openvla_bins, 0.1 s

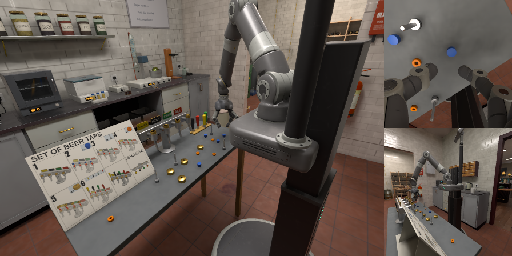R 208 -24 1207, 6 91 41, 99 -9 5, 33, tips 0 -29 176, 30 122 159, 0 27 178, -30 122 159. Base. Camera 1392, -6 -91 -42

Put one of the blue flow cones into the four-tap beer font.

130 132 132 128 128 128 54 128 128 128 128 128 128 128 128 128 128 128 128 128 128 128
